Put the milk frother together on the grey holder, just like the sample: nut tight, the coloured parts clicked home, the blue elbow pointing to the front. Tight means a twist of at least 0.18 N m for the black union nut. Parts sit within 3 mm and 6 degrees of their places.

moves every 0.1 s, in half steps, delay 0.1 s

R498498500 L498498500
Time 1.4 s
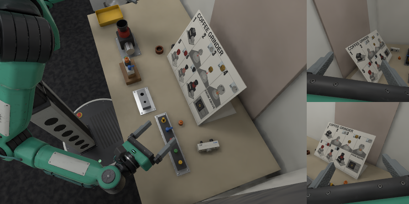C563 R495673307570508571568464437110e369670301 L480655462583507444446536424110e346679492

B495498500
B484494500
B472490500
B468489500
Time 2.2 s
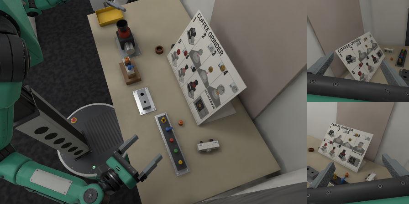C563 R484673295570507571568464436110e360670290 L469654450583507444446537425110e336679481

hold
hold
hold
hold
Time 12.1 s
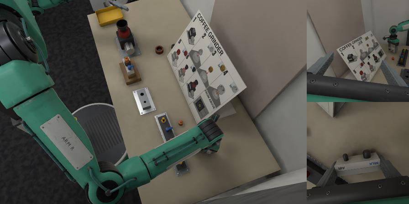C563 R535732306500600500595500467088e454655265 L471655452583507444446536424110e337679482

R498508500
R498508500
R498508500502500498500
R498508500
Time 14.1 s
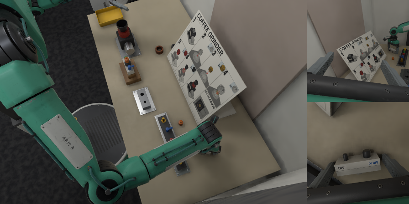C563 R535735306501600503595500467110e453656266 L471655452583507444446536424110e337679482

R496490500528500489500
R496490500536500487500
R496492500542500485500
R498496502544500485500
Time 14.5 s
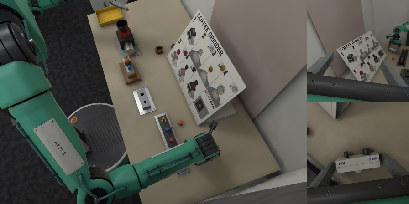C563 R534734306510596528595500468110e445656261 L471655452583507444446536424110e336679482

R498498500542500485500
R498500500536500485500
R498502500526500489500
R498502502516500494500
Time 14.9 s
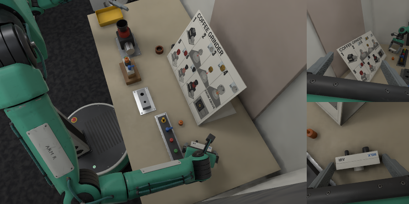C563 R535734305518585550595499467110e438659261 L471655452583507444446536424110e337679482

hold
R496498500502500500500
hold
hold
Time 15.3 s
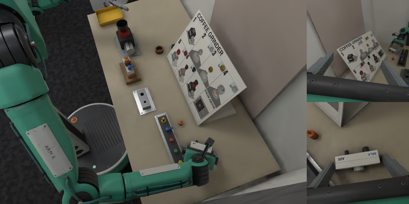C563 R535734305519582554595500468110e437661262 L471655452583507444446536424110e337679482

R498498502500500500460
R498498502500500500460
R498496500500500498460
R498496500500500498490
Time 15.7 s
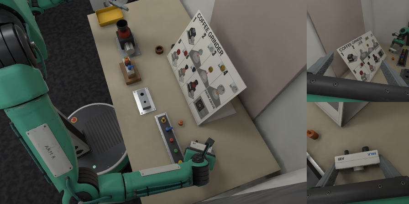C563 R535734306519582554595500467088e437661262 L471655452583507444446536424110e337679482

R498496500500500500490
R496498502500500500490
hold
hold
R498496500
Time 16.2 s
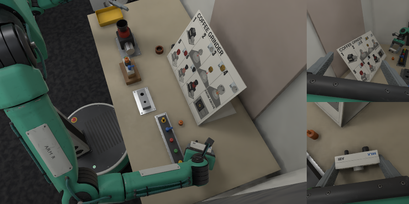C563 R535734306519582554595499468087e436661262 L471655452583507444446536424110e337679482

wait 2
R498490500
R496482502
R490470506498496494500
R484458514496488486500
R471446527491476474500
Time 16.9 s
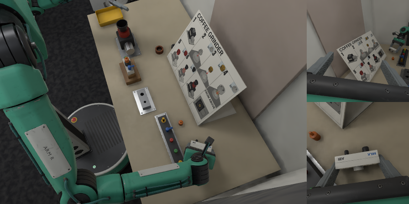C563 R534731306520582554595497469087e435660260 L471655452583507444446536424110e337679482

R457442543485466460500
R439446559477456446500
R428450572471448439500
R422458578467444437500
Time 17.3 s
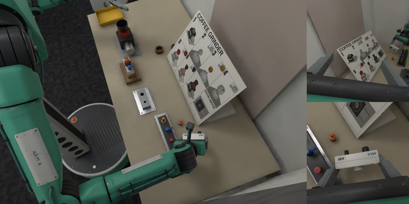C563 R526720315530581550595468494087e425655253 L471655452583507444446536424110e337679482

R422466580463444439500
R422474582459444439500
R420478582455446441500
R420482580451450443500
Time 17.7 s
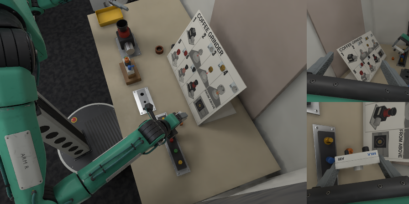C563 R509713332547576544563436544087e412655250 L471655452583507444446536424110e337679482

R418486580447450443500
R420492582443452445500
R420498580441456447500e441542555
R424506576441458449500
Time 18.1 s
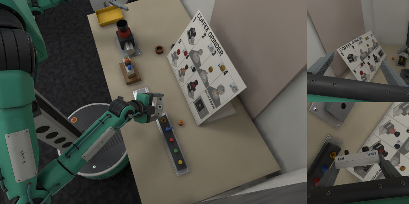C563 R491711349562569536511446583087e398663259 L471655452583507444446536424110e337679482

R429512570441462455500
R443518557451470465500
R457520541463478475500e479518536
R474518523478488486500e492512520
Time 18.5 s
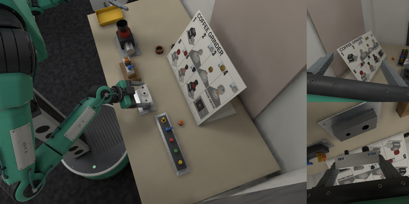C563 R476714364574561529474487596087e387670271 L471655452583507444446536424110e337679482

R490514508490496494500e498506512
hold
R498502498500498500500
hold
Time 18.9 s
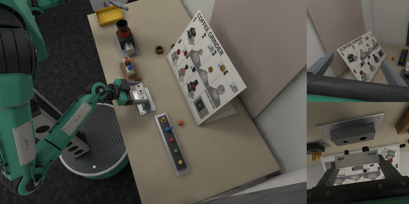C563 R473717368577558526468500595087e385672274 L471655452583507444446536424110e337679482

hold
R498498500
hold
R498498500500502498500
R500500498
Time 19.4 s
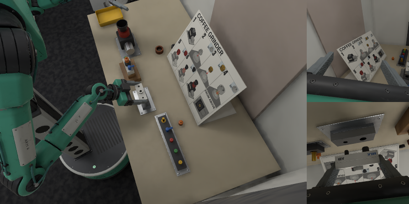C563 R473717368576559527467500594087e386672274 L471655452583507444446536424110e337679482

hold
hold
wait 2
R498502500
R498506500500500498500
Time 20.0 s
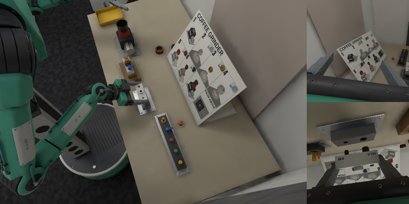C563 R473718367577558526468500595087e385672274 L471655452583507444446536424110e337679482

R500508500500500496500
R500508498
R500508498500500496500
R500508500
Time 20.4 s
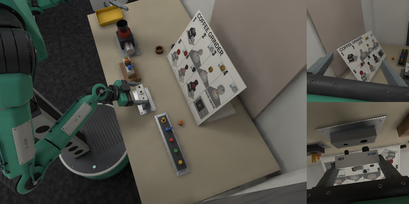C563 R474720368578557526468501595087e384672275 L471655452583507444446536424110e337679482

R500508500502500496500
R500508500
R498510498
R498508498
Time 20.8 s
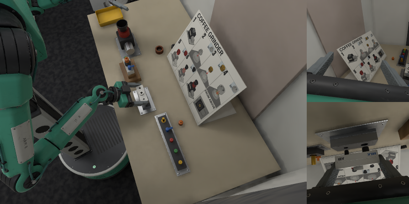C563 R474722368579555527468501595087e382673276 L471655452583507444446536424110e337679482

R498508500
R498508500
R498510498
R498512498
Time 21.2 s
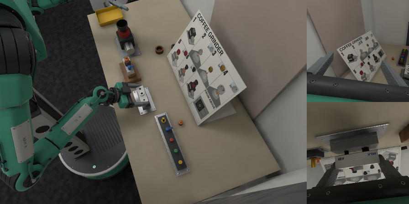C563 R474724368580554527468501595087e382673278 L471655452583507444446536424110e337679482

R498510498
R496508500
R496508500
hold
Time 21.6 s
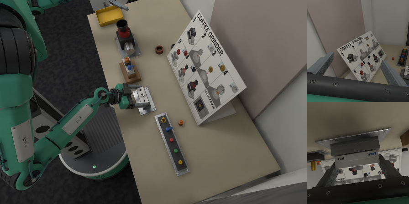C563 R474726368580554527468501595087e382673278 L471655452583507444446536424110e337679482

R496504498
hold
hold
R498502498500500500523
R498498498
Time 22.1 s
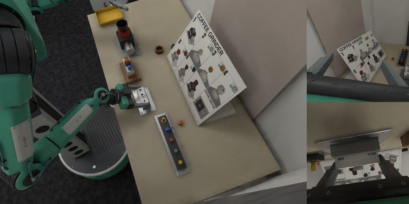C563 R474726368580554527468501595087e382673278 L471655452583507444446536424110e337679482

hold
R498496500
R498492500
R498484500
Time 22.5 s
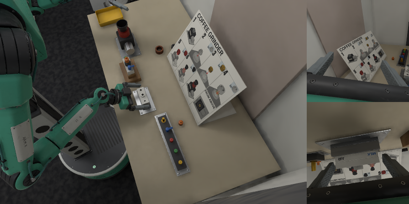C563 R474726368580554527468501595110e381673278 L471655452583507444446536424110e337679482

R498472498e512496486
R500462498500500502500e514496484
R504454494506502504500e510494484
R504452492514508508500e504492486
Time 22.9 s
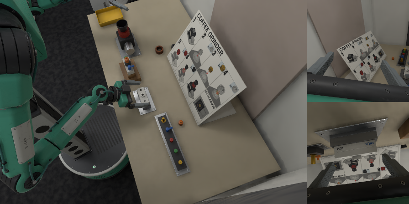C563 R474720368579555527468500595110e383673276 L471655452583507444446536424110e337679482

R510458486528516515500
R516468478543524525500
R519482470555534535500
R523490465563542541500e492494494
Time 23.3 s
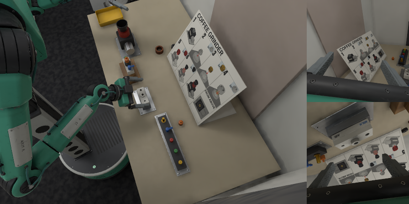C563 R477712364575559530484473595110e383671273 L471655452583507444446536424110e337679482

R525496465567548545500e496496494
R527498463565548547500
R525502463563550549500
R525504463561552549500
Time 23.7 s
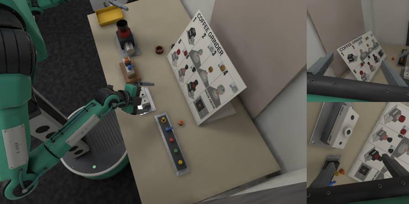C563 R483711357565568536532434568110e382669272 L471655452583507444446536424110e337679482

R525506463557554551500e500512516
R525506463553556553500e506516520
R525508463551558553500e505522532
R523512463549558555500e505526540
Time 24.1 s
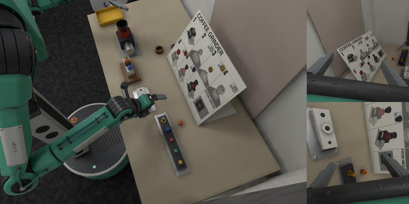C563 R490713348552575541580441508110e382673277 L471655452583507444446536424110e337679482

R523514465547560555500e511530548
R523514467541560555500
R519514472535554549500
R515514476527546541500
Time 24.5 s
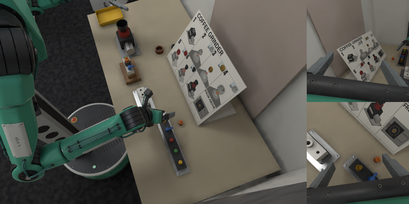C563 R494716342541579545589477461110e384678285 L471655452583507444446536424110e337679482

R510512482517532530500
R506506488510520518500
R502502494504510508500
hold
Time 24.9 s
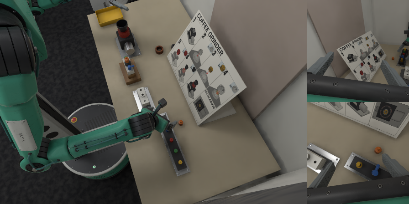C563 R496718338535581547581500441110e387682292 L471655452583507444446536424110e337679482

R498498500500500500500
hold
hold
R498500498500500500460
R498500498500500500460
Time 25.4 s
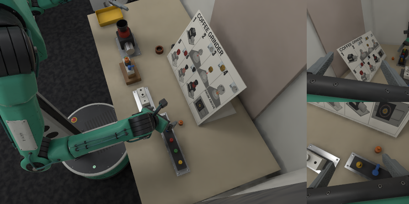C563 R496718338534581547580500441108e387682293 L471655452583507444446536424110e337679482

R498498500500500500460
R498498500500500500460
hold
hold
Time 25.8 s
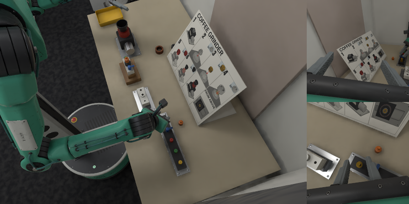C563 R496718338534581547580500441036e387682293 L471655452583507444446536424110e337679482

hold
R498506500
R498514502
R500526504500500498500
R500534504
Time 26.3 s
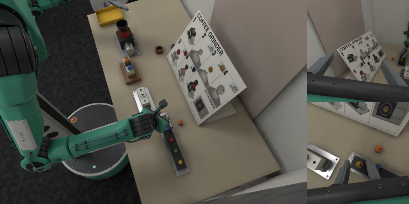C563 R496720339534581547580501441036e387682293 L471655452583507444446536424110e337679482

R500536504
R500532504e502500502
R500522502
R498514500
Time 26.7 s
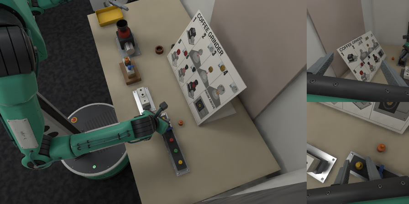C563 R497727340535581547580500441036e387683295 L471655452583507444446536424110e337679482

hold
hold
hold
R498498498500500500464
